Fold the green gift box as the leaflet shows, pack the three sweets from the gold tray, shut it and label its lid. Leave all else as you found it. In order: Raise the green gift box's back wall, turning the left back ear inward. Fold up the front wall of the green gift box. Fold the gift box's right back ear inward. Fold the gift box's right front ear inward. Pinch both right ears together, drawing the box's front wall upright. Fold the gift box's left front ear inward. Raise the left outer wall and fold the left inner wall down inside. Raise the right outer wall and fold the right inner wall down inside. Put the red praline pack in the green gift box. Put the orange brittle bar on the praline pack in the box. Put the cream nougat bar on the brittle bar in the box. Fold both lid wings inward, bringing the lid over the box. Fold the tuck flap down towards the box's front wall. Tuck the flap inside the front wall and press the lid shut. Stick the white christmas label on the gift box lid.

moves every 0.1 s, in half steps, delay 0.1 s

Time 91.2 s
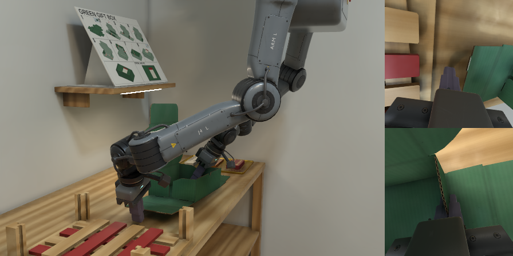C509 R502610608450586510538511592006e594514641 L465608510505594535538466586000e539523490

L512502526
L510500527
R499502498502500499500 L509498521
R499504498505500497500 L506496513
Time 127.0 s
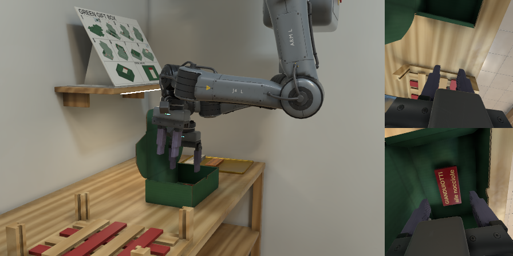C509 R494590581499600500593501462079e580522601 L483567527490600498593508464034e566521489

R535478584
R539494596
R542502602
R541506600
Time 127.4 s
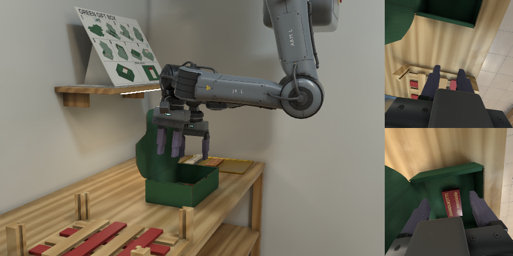C509 R502585600500600500592500462079e590524607 L483567527490600498593508464034e566521489

R541506600
R538506599
R535508601
R529510600502498499500
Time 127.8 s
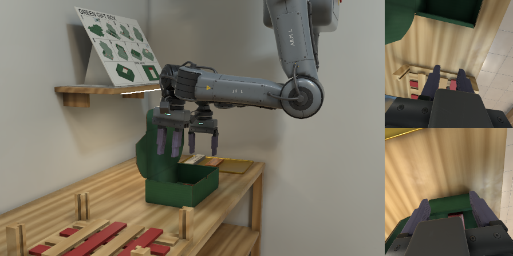C509 R511587622500600500593500462079e599523606 L483567527490600498593508464034e566521489

R521512603502496499500
R515514604
R514514606500498500500
R515514604500496500500
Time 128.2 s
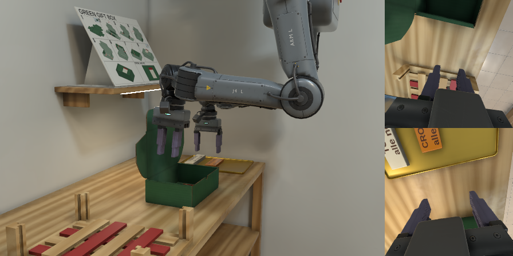C509 R515590645500600500593500464079e596523605 L483567527490600498593508464034e566521489

R515514604
R518520601502498499500
R518528591
R523538580501498502500e479498537
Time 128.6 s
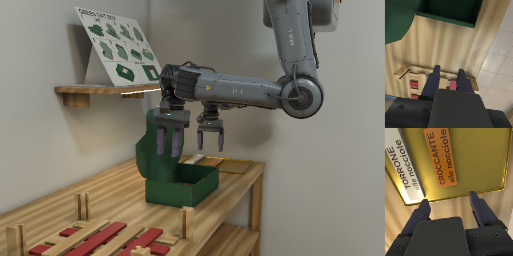C509 R519594668500600500594499466079e588523609 L483567528490600498593508464034e566521489

R526548569
R522544552
R509522525
hold
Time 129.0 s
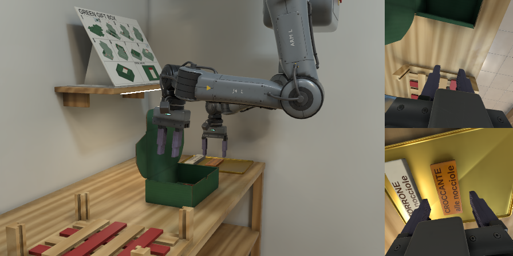C509 R524603681500600500594500467079e583523617 L483567528490600498593508464034e566521489

hold
hold
hold
R500516500500500500497
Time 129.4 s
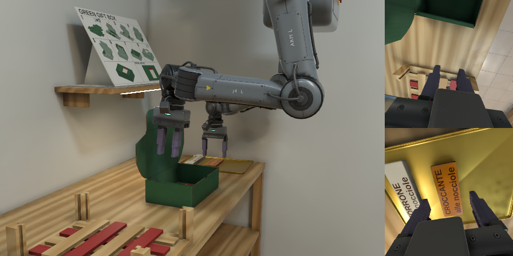C509 R524603681500600500594500467079e583523618 L483567527490600498593508464034e566521489

R500532500500500500496
R498536501
R498534501
R500520500500500500497
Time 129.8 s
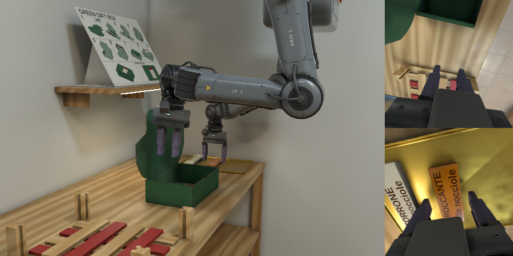C509 R524610681500600500594500467075e582522619 L483567527490600498593508464034e566521489

hold
R501500502500500500497
hold
R500500500500500500497
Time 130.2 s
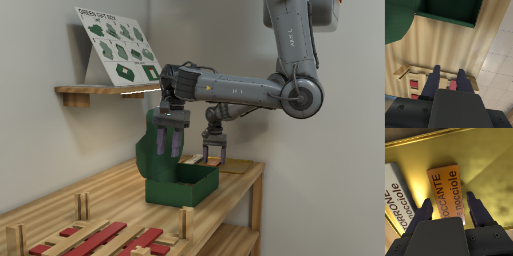C509 R524611681500600500594500467069e581522620 L483567527490600498593508464034e566521489

hold
R500500500500500500497
R500500500
R500500500500500500497
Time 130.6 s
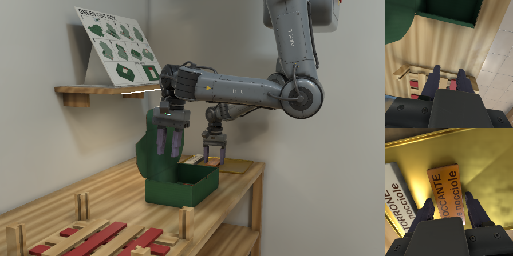C509 R524611681500600500594500467063e581522620 L483567527490600498593508464034e566521489

hold
R500500500500500500497
hold
R500500500500500500497
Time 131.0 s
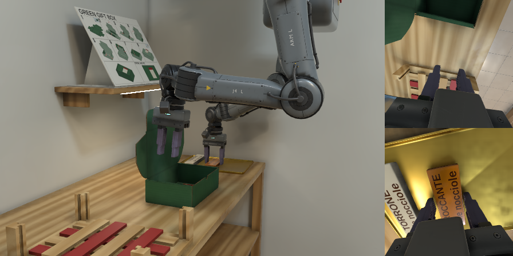C509 R524611681500600500594500467057e581522620 L483567527490600498593508464034e566521489

hold
R500500500500500500497
hold
R500500500500500500497
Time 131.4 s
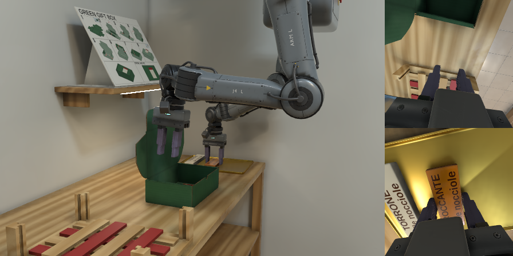C509 R524611681500600500594500467050e581522620 L483567527490600498593508464034e566521489

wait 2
R500470500
R498440494
R488432470
R476436441
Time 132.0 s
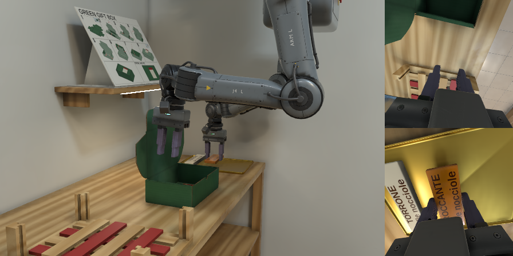C509 R524605681500600500594500467050e583523618 L483567527490600498593508464034e566521489

R472448420
R477460413500502500500
R483472404
R485480400499504498500
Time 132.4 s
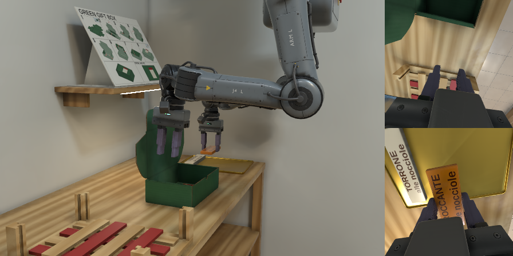C509 R518593665499600500594501466050e589524609 L483567527490600498593508464034e566521489

R486486397
R485486400500502500500
R487486399500504500500
R484486398
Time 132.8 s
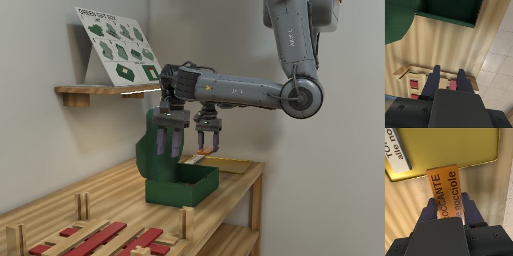C509 R515589642500600500593500464050e597524605 L483567527490600498593508464034e566521489

R476490401
R467494402
R463496402
R460496405498502501500
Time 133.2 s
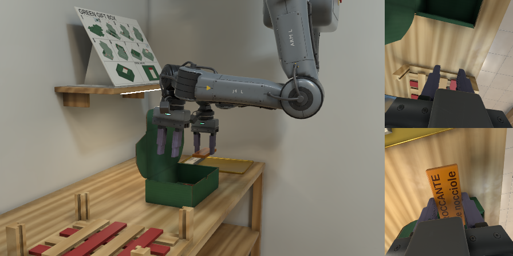C509 R510587620500600500593500463050e599523607 L483567527490600498593508464034e566521489

R460498405
R459498403
R460498405
R462500408
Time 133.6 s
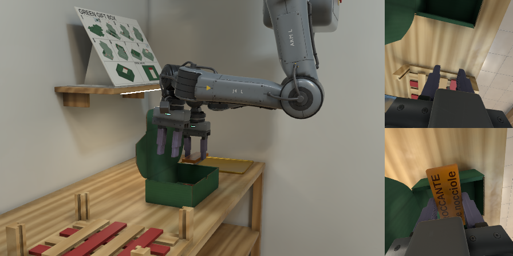C509 R502586598500600500592500462050e590524607 L483567527490600498593508464034e566521489

R466510417
R471520433
R485514462
R497504488
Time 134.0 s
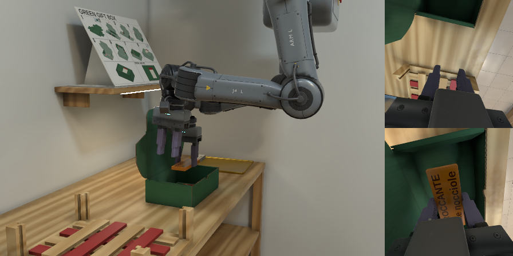C509 R494589580500600500592500462050e580523601 L483567527490599498593508464034e566521489

R500500500
hold
hold
hold
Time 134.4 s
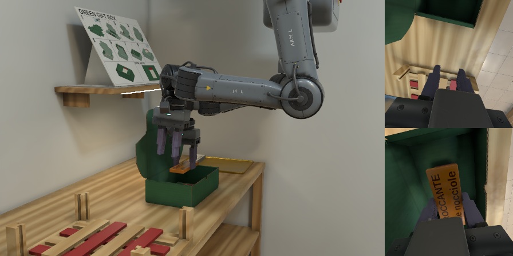C509 R494589579500600500592500462050e579522600 L483567528490600498593508464034e566521489

R501530502
R500562500e496498486
R502568499
R500558500
